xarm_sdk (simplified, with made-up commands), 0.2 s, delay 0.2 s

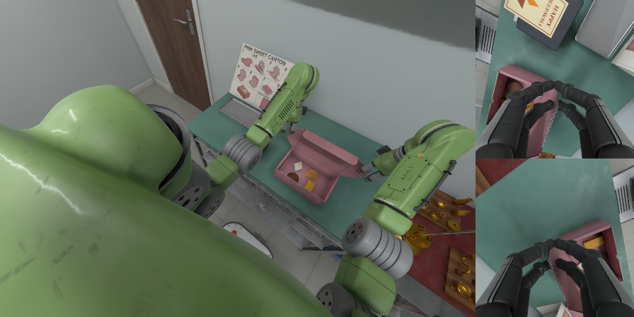R 595 -181 989, 8 5 -100, -91 42 -5, 0, tips 18 -7 146, 18 6 146, -18 8 146, -18 -9 146. L 593 169 989, 7 -5 -100, 90 43 4, 0, tips 18 5 146, 18 -8 146, -18 -8 146, -18 8 146. Base. Camera 86 42 1550, 38 31 -87, 64 -77 0
right.set_servo_cartesian([594.9, -181.1, 989.2, -177.2, 4.8, -114.6])
right.set_gripper_position(0)
right.move_thumb(18.5, -6.7, 145.8)
right.move_index(18.4, 6.2, 146.0)
right.move_middle(-18.4, 7.8, 146.1)
right.move_ring(-18.4, -8.7, 146.3)
left.set_servo_cartesian([592.5, 168.5, 989.2, 177.5, 4.3, 115.0])
left.set_gripper_position(0)
left.move_thumb(18.0, 5.1, 146.1)
left.move_index(18.4, -7.9, 146.2)
left.move_middle(-18.4, -7.9, 146.2)
left.move_ring(-18.4, 8.4, 146.4)
base.move(0.0, 0.0, 0.0)

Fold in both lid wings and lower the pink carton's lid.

right.set_servo_cartesian([581.6, -174.6, 987.5, -177.5, 8.0, -127.4])
right.set_gripper_position(2)
right.move_thumb(18.5, -4.2, 144.8)
right.move_index(18.4, 2.9, 144.6)
right.move_middle(-18.4, 3.6, 144.3)
right.move_ring(-18.4, -3.7, 144.4)
left.set_servo_cartesian([578.2, 161.4, 986.5, 177.4, 7.8, 127.7])
left.move_thumb(18.0, 2.8, 145.1)
left.move_index(18.4, -4.7, 145.1)
left.move_middle(-18.4, -3.7, 144.4)
left.move_ring(-18.4, 2.6, 143.9)
base.move(0.0, -0.1, 0.0)
